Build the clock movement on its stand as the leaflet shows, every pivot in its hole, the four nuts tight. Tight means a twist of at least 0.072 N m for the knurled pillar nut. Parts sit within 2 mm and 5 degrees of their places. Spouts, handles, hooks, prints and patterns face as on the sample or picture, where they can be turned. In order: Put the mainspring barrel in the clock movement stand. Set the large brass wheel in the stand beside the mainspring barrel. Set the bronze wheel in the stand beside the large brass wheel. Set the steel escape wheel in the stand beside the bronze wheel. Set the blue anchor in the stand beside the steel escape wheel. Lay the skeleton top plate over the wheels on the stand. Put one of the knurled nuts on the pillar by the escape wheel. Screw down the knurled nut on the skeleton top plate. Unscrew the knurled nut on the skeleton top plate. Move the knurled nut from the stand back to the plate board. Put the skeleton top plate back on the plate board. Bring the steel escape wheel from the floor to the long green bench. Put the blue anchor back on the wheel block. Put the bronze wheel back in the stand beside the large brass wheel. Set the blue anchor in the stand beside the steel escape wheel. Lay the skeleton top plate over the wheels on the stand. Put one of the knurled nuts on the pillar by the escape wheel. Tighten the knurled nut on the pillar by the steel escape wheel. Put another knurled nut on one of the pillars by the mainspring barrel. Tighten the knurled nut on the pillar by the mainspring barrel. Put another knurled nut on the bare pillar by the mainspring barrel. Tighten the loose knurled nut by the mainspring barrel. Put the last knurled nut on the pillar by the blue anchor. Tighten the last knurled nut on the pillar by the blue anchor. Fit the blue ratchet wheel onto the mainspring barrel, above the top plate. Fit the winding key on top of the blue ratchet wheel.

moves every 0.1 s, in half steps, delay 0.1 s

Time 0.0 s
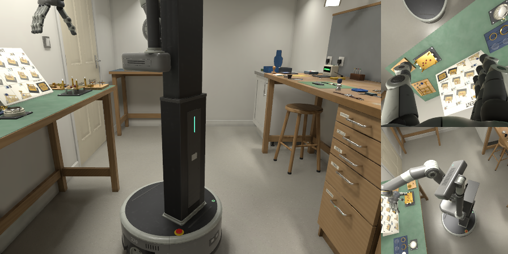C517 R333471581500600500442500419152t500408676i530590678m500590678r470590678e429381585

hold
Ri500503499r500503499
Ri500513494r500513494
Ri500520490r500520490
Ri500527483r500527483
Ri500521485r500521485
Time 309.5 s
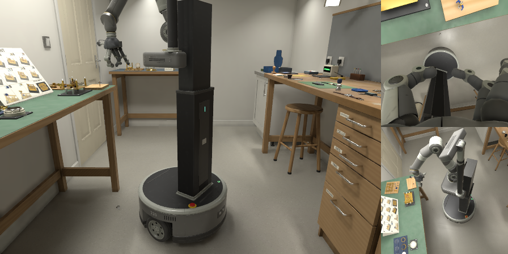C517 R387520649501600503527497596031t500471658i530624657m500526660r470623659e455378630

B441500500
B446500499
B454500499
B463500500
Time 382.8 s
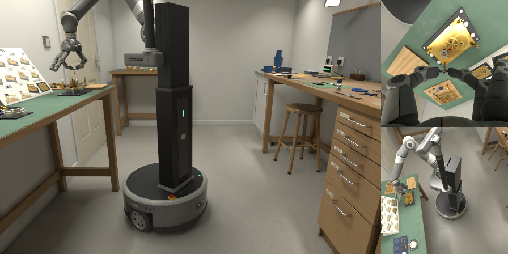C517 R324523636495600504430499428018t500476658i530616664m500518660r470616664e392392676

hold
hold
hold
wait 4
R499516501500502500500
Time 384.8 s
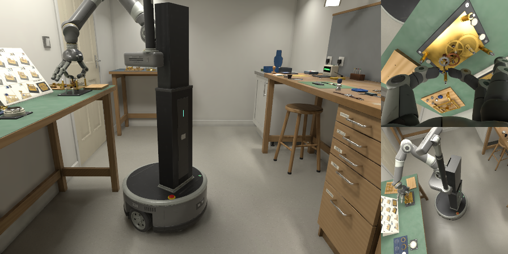C517 R323536636495600505430500428018t500476658i530616664m500518660r470616664e384398675

R500506500
R500506500
R500508500
R500508500
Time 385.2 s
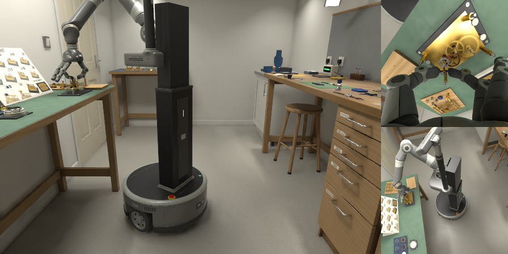C517 R323538636495600505430500428018t500476658i530616664m500518660r470616664e383399675

R500506500
R500504500
hold
hold
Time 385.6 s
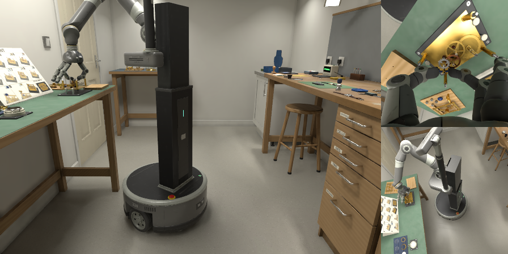C517 R323539636495600505430500428018t500476658i530616664m500518660r470616664e382400675

hold
Rt500501500m500499500
Rt500499500m500499500
Rt500498500m500502500
Rt500497500m500503500
Rt500497500i500501499m500505500r500501499
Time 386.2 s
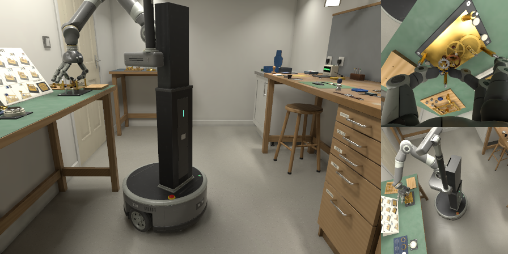C517 R323539636495600505430500428020t500475658i530616664m500519660r470616664e382400675

Rt500499500i500505496r500505496
Ri500507495r500507495
Ri500506495r500507495
Ri500504497r500504497
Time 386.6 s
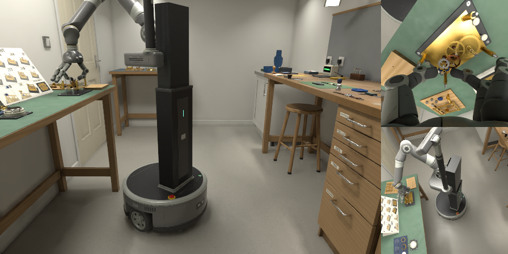C517 R323539636495600505430500428026t500474658i530622660m500523660r470622659e382400675

Ri500502498
hold
hold
Rt500501500i500501499m500499500r500500499
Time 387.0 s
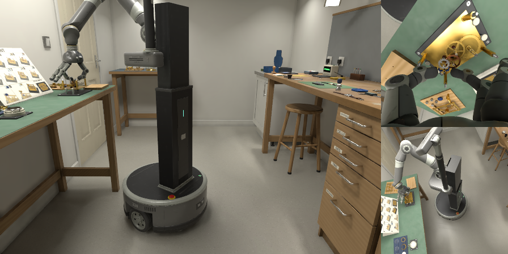C517 R323539636495600505430500428026t500474658i530624658m500523660r470624657e382400675

Rt500505500m500495500
Rt500505500
Rm500495500
Rt500504500m500494500
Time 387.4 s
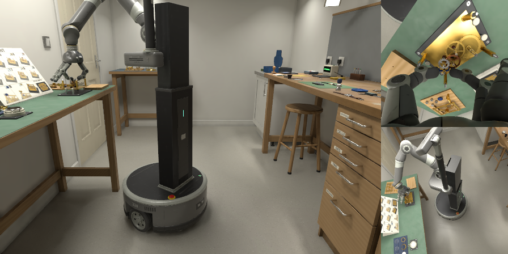C517 R323539636495600505430500428019t500477658i530624657m500520661r470620661e382400675

Rt500499499i500499501m500497498r500504496
Ri500496504r500503498
Ri500494505m500499498r500502498
Ri500496504r500501499
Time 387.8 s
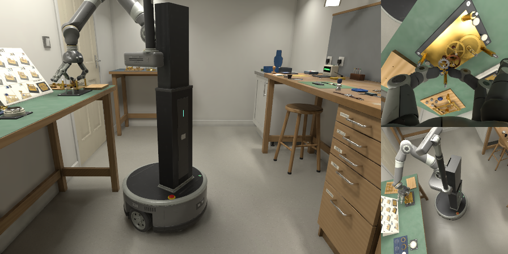C517 R323539636495600505430500428017t500477658i530623659m500518660r470620661e382400675

hold
Ri500497502r500496503
Rt500502500i500499501m500499500
R500500500500506500500i500498501
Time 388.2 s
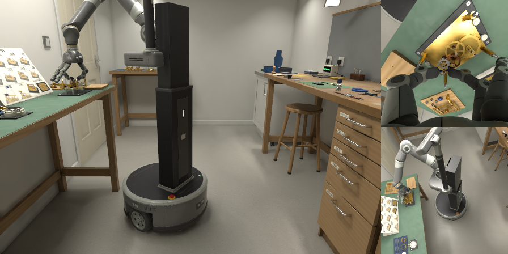C517 R323539636495600505430500428018t500476657i530618663m500518660r470617663e382400675

R500500500500516500500i500498501r500498501
R500500500500516500500i500499500
R500500500500508500500i500499501
hold
